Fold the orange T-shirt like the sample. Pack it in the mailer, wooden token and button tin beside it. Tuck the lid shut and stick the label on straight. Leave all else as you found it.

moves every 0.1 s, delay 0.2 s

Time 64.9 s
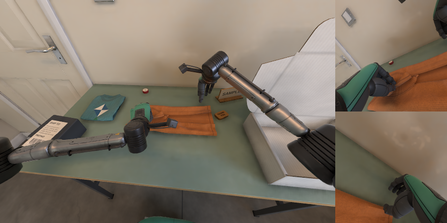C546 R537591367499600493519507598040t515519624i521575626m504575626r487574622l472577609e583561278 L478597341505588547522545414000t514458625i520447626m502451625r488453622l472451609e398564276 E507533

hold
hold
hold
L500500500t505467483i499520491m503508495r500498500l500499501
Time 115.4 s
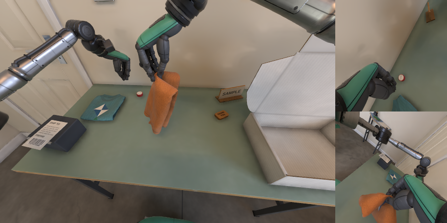C546 R491539324500600500401500510000t515538625i521553626m503551625r487547621l472549609e583520283 L449568376493600501441496419000t515459624i521449625m504451625r487450622l472447609e400542286 E507533

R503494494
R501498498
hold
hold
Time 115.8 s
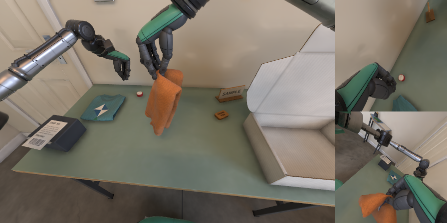C546 R493536321500600500401500510000t515538625i521553626m503551625r487547621l472549609e585519282 L449568376493600501441496419000t515459624i521449625m504451625r487450622l472447609e400542286 E507533

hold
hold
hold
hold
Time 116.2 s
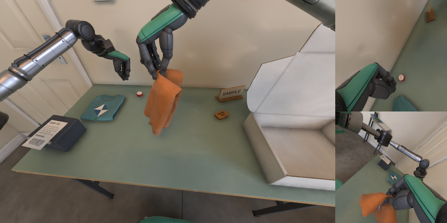C546 R492537321500600500401500510000t515538625i521553626m503551625r487547621l472549609e584519282 L449568376493600501441496419000t515459624i521449625m504451625r487450622l472447609e400542286 E507533

hold
hold
hold
hold
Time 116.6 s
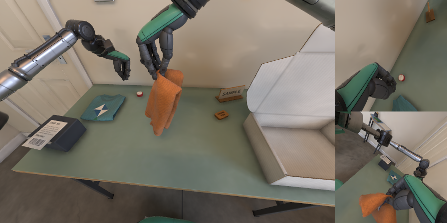C546 R492537321500600500401500510000t515538625i521553626m503551625r487547621l472549609e584519282 L449568376493600501441496419000t515459624i521449625m504451625r487450622l472447609e400542286 E507533

hold
hold
hold
hold
